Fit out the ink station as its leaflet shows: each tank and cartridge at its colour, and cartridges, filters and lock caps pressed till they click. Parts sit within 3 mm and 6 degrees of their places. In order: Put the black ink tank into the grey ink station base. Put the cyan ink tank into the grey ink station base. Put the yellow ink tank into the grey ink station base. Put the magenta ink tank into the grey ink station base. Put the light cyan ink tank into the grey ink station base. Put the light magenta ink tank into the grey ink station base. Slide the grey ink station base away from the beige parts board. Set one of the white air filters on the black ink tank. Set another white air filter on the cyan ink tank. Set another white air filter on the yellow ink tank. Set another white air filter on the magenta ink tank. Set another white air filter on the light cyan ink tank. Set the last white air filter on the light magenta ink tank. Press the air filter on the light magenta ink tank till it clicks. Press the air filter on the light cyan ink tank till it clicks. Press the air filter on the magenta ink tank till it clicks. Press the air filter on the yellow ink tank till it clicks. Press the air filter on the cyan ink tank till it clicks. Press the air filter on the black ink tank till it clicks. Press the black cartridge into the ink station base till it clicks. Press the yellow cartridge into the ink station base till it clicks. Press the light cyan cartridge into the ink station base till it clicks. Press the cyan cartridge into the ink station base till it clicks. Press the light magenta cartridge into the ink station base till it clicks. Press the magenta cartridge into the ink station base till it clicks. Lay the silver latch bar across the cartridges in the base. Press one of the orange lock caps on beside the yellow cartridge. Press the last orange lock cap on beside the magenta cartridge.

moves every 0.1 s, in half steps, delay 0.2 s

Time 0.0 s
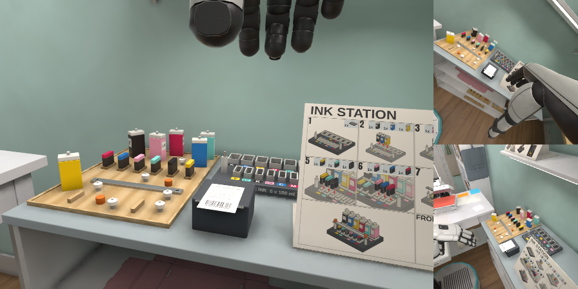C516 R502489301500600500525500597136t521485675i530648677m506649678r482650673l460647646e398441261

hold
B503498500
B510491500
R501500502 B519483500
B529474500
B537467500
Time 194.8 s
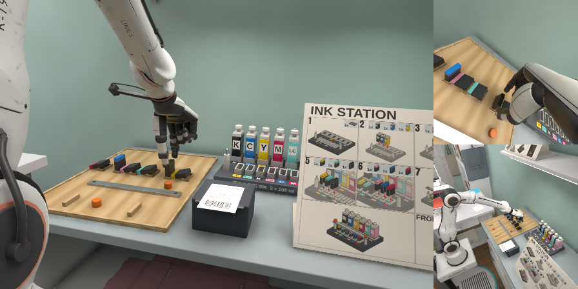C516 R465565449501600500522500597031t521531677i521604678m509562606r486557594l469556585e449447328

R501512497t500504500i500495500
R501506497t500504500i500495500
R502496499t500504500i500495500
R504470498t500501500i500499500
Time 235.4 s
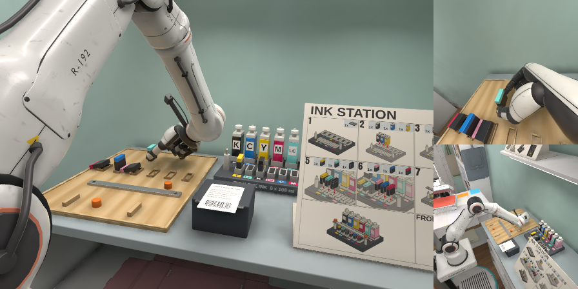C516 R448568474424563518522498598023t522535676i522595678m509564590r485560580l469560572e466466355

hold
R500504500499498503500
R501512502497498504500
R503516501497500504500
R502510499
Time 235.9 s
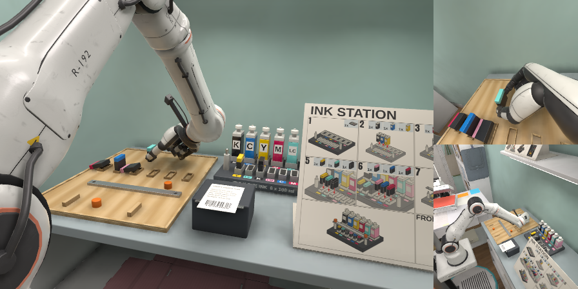C516 R448570475423562516521500598023t522535676i522595678m509564590r485560580l469560572e467468357

R501506497
R499504498
R499502498
hold
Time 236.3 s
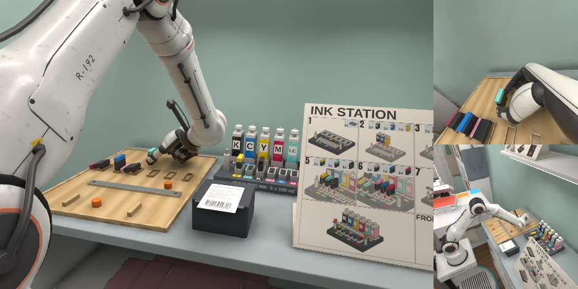C516 R448572475423561517521500598023t522535676i522595678m509564590r485560580l469560572e467469358

hold
R501498497
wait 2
Rt501511498i501491498m500500499r500501499
R499496498t500504499i500496499r500501500
Rt500499500i500501500m500500501r500499500
Rm500500501r500499500
R499496498498498492500t500498500i500502500
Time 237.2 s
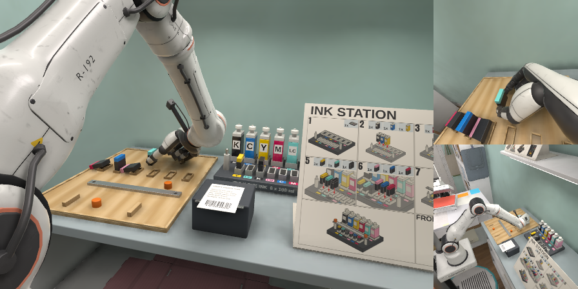C516 R448572475423561517521500598024t521534676i522595678m509564589r486560580l469560572e467469358

R497494499496496484500t500498500i500502500
R496488500492496475500t500495500i500505500r500500501l500500501
R496486500489496470500t500492500i500509500m500498507r500499506l500499502
R494484501490496467500t500494500i500508500m500499508r500499505l501497507
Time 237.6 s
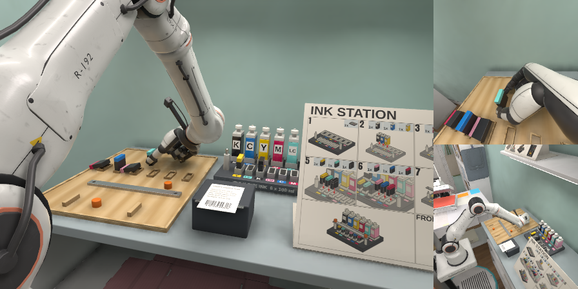C516 R448572475428568513519501598028t521532676i522598678m509564590r486559580l469560572e465467356

R492486502492498466500m500500509r500498510l502495507
R493488499492498466500i500502500m500500508r500499507l501498507
R493486499492498466500m500499507r500499506
R491486500494500465500r500500503l500501504
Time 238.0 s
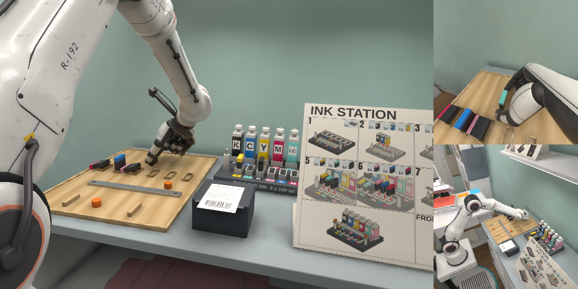C516 R447570475443582507518504598038t521525676i522606678m509563598r486558586l469556578e460463353

R491488500494500467500r500500503
R491490500495500469500
R493490499498500470500m500500501l501499501
R492492497499500471500
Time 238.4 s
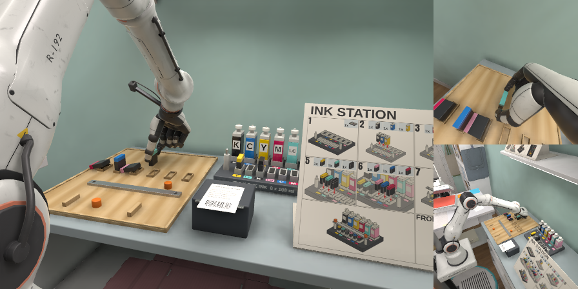C516 R447569475467594502520505598038t521525676i522607678m509562605r486557593l469556584e452459350

R492494497497500472500
R492494497497500472500
R494494496498500474500
R495496496499500480500
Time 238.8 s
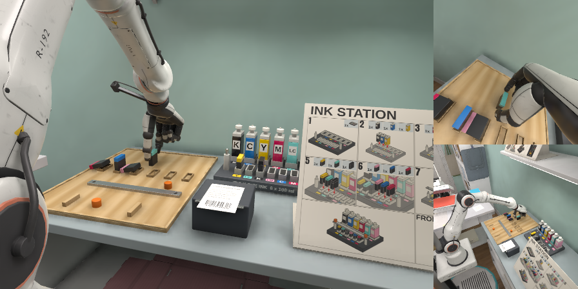C516 R446568475487599500521502598038t521525676i522607678m509561606r486557594l470555585e447458349

R496498497499500485500
R500500496500500491500
R500500496
hold
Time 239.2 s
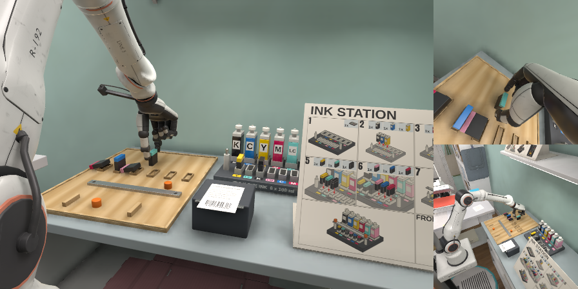C516 R446567475500600500521500598038t521525676i522607678m509561606r486557594l470555585e444458348

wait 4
R504498498
hold
hold
hold
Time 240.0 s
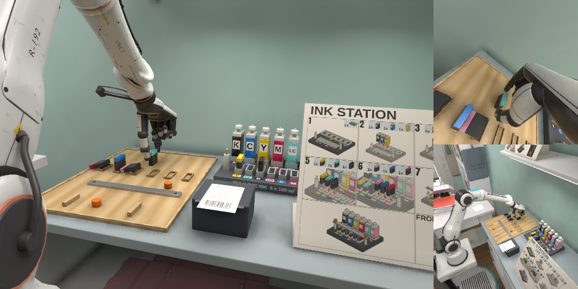C516 R446567475501600500521500598038t521525676i522607678m509561606r486557594l470555585e444458348

R503498496500496500500t500505500i500496500
R507500496500494500500
R505502497t500505500i500496500
R501502497t500504500i500496500
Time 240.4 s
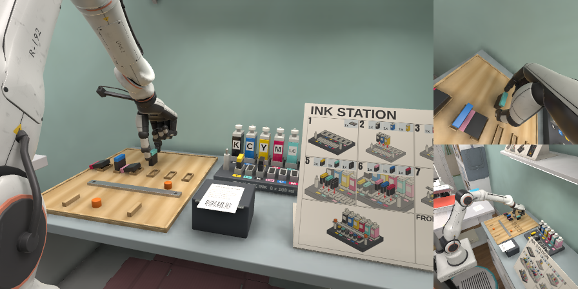C516 R446567475501600500520500598035t521527676i522605678m509561606r486557594l470555585e445458348

Ri500496500
R501498497t500503500i499496500
Rt500503500i499496500
Rt500503500i500496500
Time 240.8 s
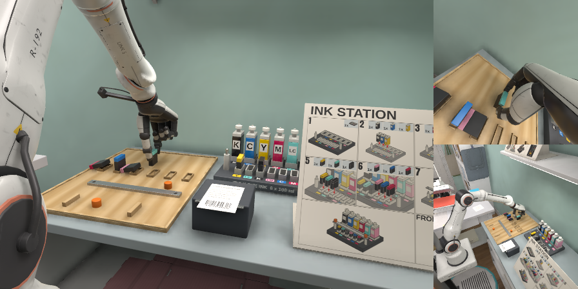C516 R447568474501600500519500598028t521532676i522600678m509561606r486557594l470555585e445458349

Rt500503500i500495500
R502494499t500503500i500495500
R502476499t500501500i500498500
R507458496t501504499i501495498m500500498r500500498l500501498
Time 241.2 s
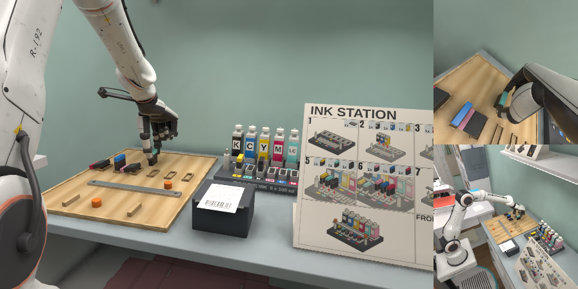C516 R447568475501600500519500598024t521534676i521597678m509561606r486557594l470555585e445458349

R528456488t501508499i501492498m500499495r500500496l501500496
R553466480500502500500t501509498i501491498r500500496l501501496
R575470471t500510498m500500495r500500496l501501496
R587464467500504500500t500510498i501491498m500500495r500500496l501501496
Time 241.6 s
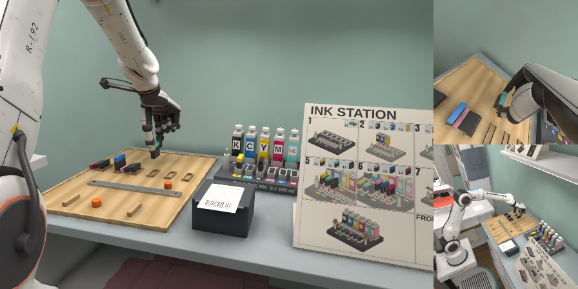C516 R453560473501600500519500598022t522535676i522596678m509561601r486557591l470556581e447455344

R595464465r500500496
R595464465498504501500m500500496r500501496l500501497
R593466466498504501500m500500496r500501496l500501497
R591466467499504498500
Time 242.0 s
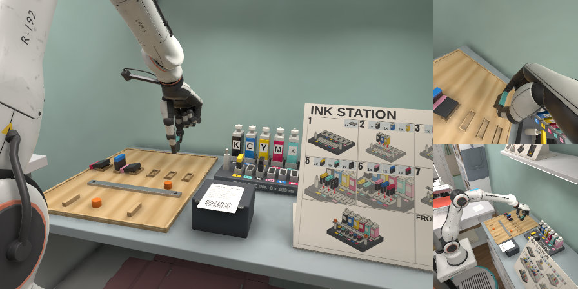C516 R472553465501600500522500598022t521536676i522596678m509561596r486557586l470557577e452451337

R592466465499504498500m500501496r499501496l500501497
R592464465
R595466465500504500500
R595472465m500502498r500502498l500501499
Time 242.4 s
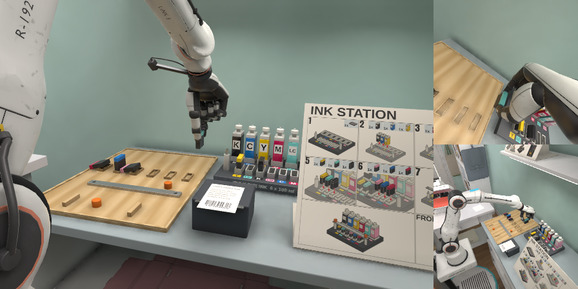C516 R492546458501600500524499597022t521536676i522596678m509562591r486558581l470559573e457449332

R595486465499504498500
R596500464499504498500
R585522468t501509498r499502499
R571536473500502500500
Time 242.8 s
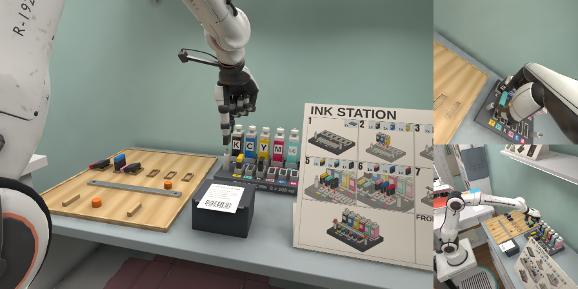C516 R513543451501600500527499596023t521536676i522596678m509564589r486560580l469560573e462449330

R550548479
R531550486499502498500
R514542493499502498500
R506528495
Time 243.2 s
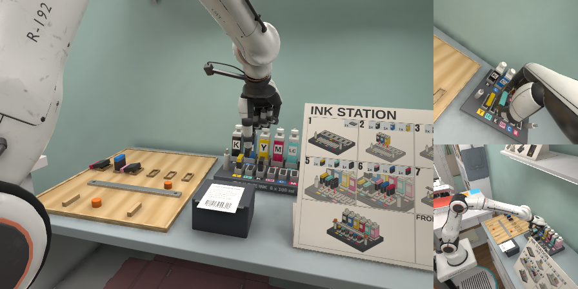C516 R525552447500600500528500596023t521536676i522596678m509564589r485561579l469560572e468452332

hold
R501502497
R499498498
hold
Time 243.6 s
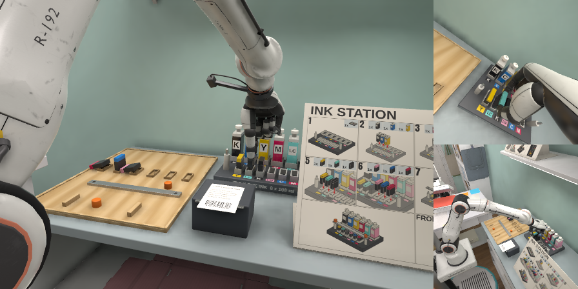C516 R526556446501600500528500596023t521536676i522596678m509564589r485561579l469560572e469453333

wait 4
R497496499
hold
R498498501
hold
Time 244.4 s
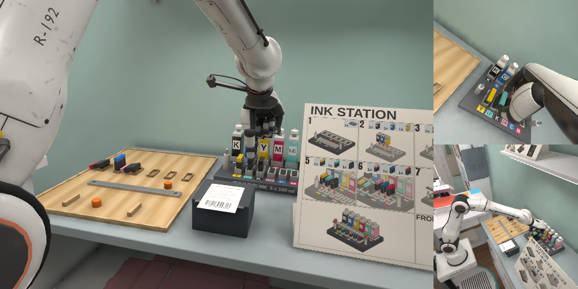C516 R525556446501600500528500596023t521536676i522596678m509564589r485561579l469560572e469452333

R499498498
R499498498t501512498i501488498r500500501
R502504499501502502500t503522495i503478494m500500502l501499501
R504510503500502504500t503531491i504469490m500500501
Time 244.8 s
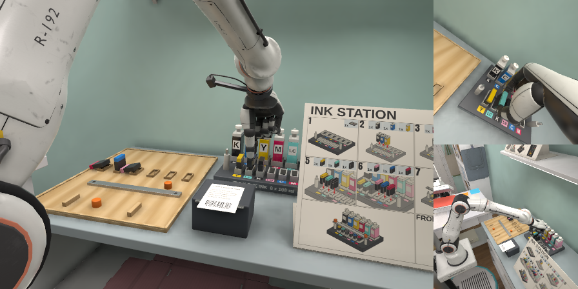C516 R525556447501600500528500596023t521536676i522596678m509564589r485561579l469560572e469453333

R503512501500500504500t503531491i505469490
R502512499t503532491i505468490m500500499r500501499l500500499
R500514496
R498518496i505469490
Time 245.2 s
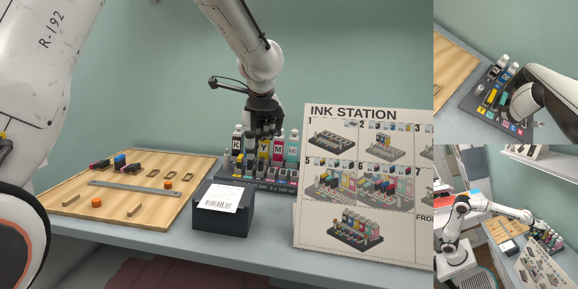C516 R526558447499600500529501596022t522537676i521595678m509564590r486561580l469559573e470454335

R498524496
R496522497
R496516497
hold
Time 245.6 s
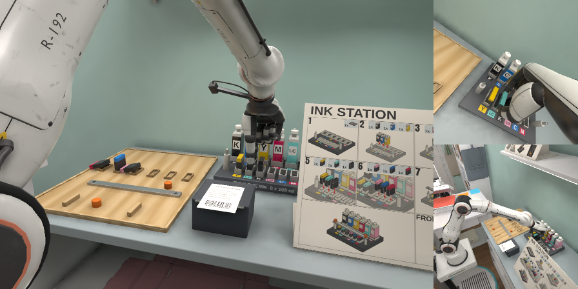C516 R526561447499600500529500596022t521536676i522594678m509564590r486561580l469559572e471454336

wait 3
R496516497t505539487i505464486m500500499
R495518498t505541486i505462485
R495522498
R494526496
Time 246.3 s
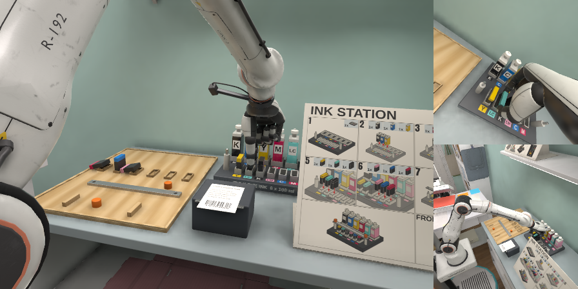C516 R526562447499600500529500596022t521536676i521594678m509564589r486561580l469559572e471454336

R495528496t505541486i507462485
R495522496
hold
hold
hold
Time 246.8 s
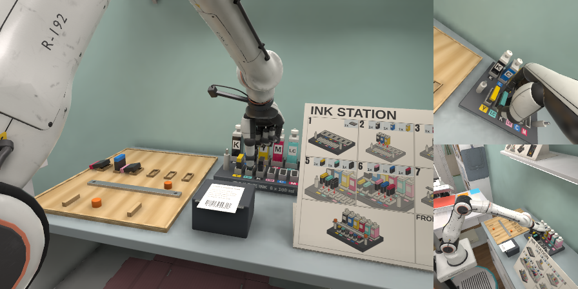C516 R526563447499600501529500596022t521536676i521594678m509564589r486561580l469559572e471454336

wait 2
R496516497
R499510498
R500504500
R500498500
R500496500
R500494500
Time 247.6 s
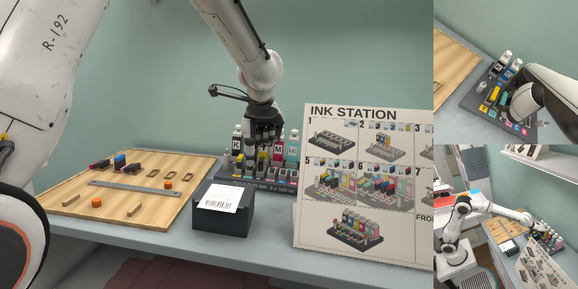C516 R526563447498600500529501596022t521536676i521594678m509564589r486561580l469559572e471455336

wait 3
R500496500t502521495i503480495
R500498500t500499500i500499500
Ri500501500
Rt500499500i500501500
Rt500499500i500502500
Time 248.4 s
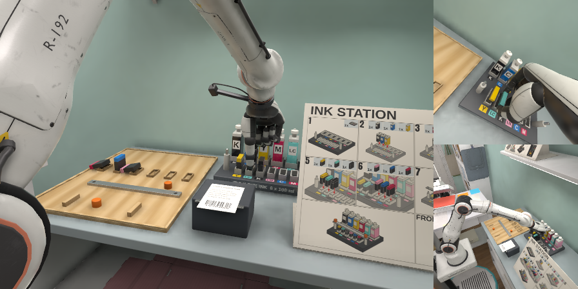C516 R526562447498600500529501596024t521534677i521595678m509564589r486561580l469559572e471455336

R498494496t500499500i500503500
R490470498t500493500i500509500m500499506r500497504l501498504
R478448500t500491500i500510500m500499508r500498504
R451446505499500498500t500494500i500508500m500499508r500497510l501497505
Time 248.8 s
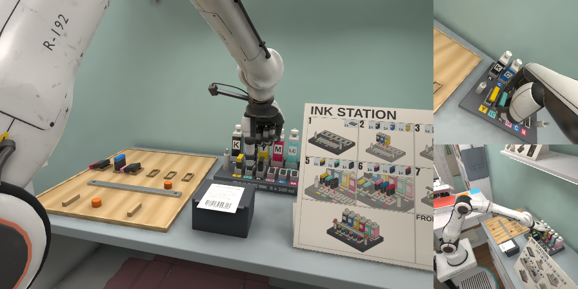C516 R525562447498600500529501596028t521532677i521598678m509564589r486561580l469559572e471454336

R423464508498498496500m499500509l501499506
R400480510m499500508r500500505
R393492510498498496500t500501500m500500506r500500503l501500503
R390500509497496495500m500500503r500500503l500500503
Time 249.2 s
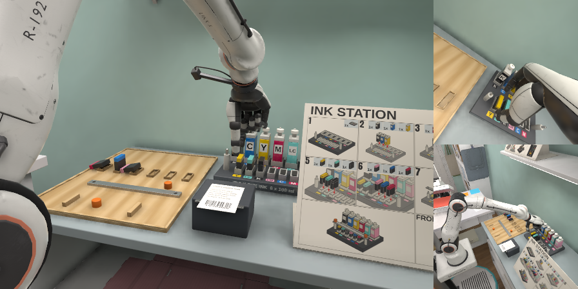C516 R510552449500600500528500596039t521525677i521607678m509562602r486558590l470556580e462450331

R393506510
R390510509498498496500r500499502l500500503
R390508509500498496500
R390508509500498496500m500500501l501500501
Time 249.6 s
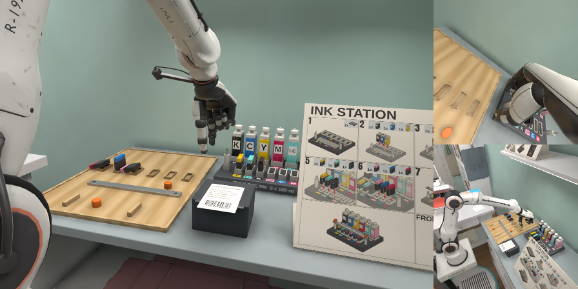C516 R487553452504600498527501596038t521525677i521607678m509562605r486558593l469556584e454447328

R393508510499498498500
R391510511499496498500
R391510511499496498500
R393510510499498498500
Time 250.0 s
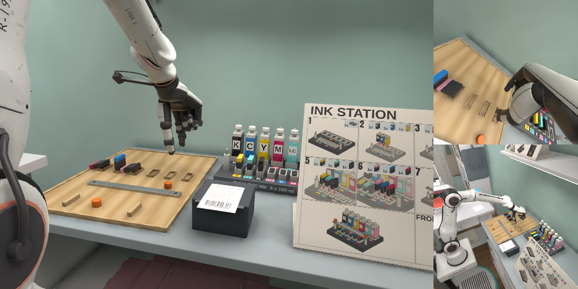C516 R463555454508600498525500597038t521525677i521607678m509562605r486557594l470556585e447447329

R393508510498498496500
R396508508498498496500
R401508508501498497500
R414506508501496497500
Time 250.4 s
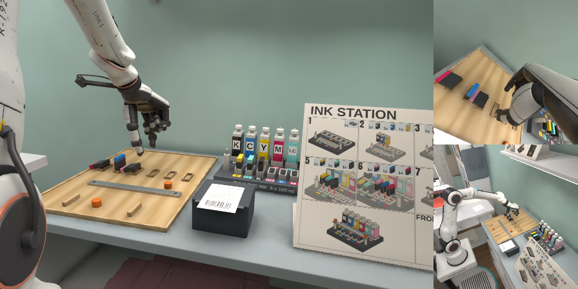C516 R440558457511599497524501597038t521525677i521607678m509562605r486557594l470556585e441449333

R433506505
R456508502
R478510500
R492508497
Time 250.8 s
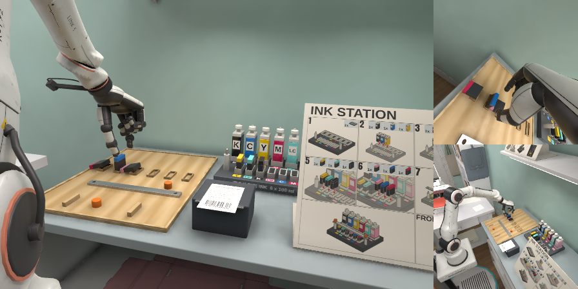C516 R425559459513599497522500597038t521525677i521607678m509562605r486557594l470556585e436450336

hold
hold
R504496498500500500500
hold
hold
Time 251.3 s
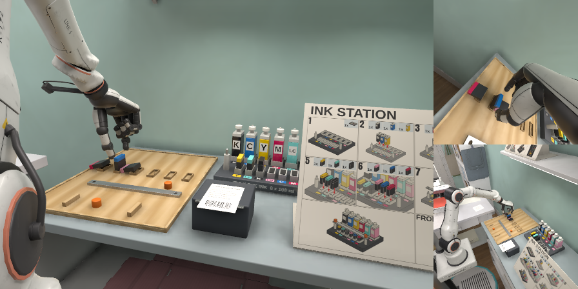C516 R423561459513599497522500597038t521525677i521607678m509562605r486557594l470556585e435451337

hold
hold
hold
R503496496
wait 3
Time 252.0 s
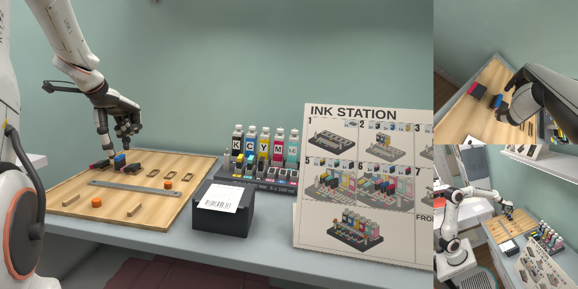C516 R424561459513599497522500597038t521525677i521607678m509562605r486557594l470556585e435451337

R504510498t500506500i500495500
R504520498
R504526498t500506500i500495500
R501524497t500505500i500495500
R501522497t500505500i500495500
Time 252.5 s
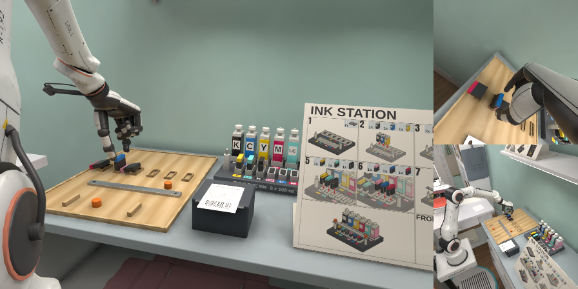C516 R424563459513599497522500597032t521529677i522604678m509562605r486557594l470556585e435452338

R501514497t500505500i500495500
Rt500505500i499495500
R503494496t500500499i499495500
R504472495t500503499i500497499m500500499
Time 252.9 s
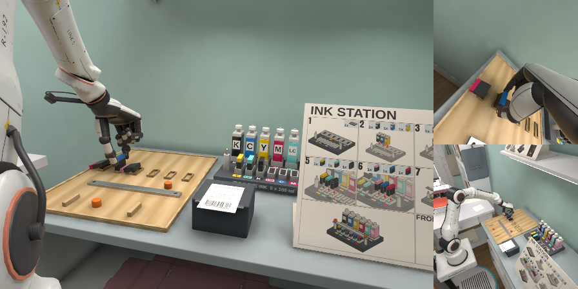C516 R424568459513599497522500597024t521535677i522599678m509562605r486557594l470556585e434453340

R510448497t501507498i501493498m500500496r500501497l500500497
R531442495t501512498i501491498m500499495r500500496l501500496
R558450491t501511498m500500495r500500496
R582464485500502500500m500500495r500500496l501501496
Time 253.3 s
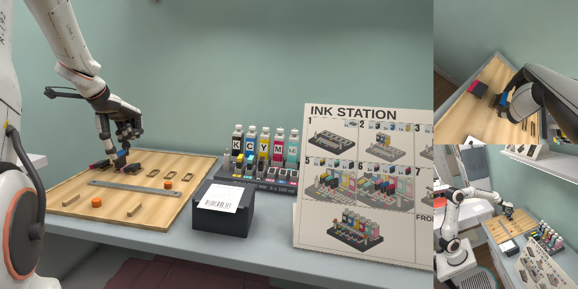C516 R425563459513599497522500597023t521535676i522597678m509562604r486557593l470556584e435451337

R597470484m500500496r500500496
R602474484m500500496r500501496l501501497
R601476482500502500500t500509498m500500496r500501496l500501497
R603476481
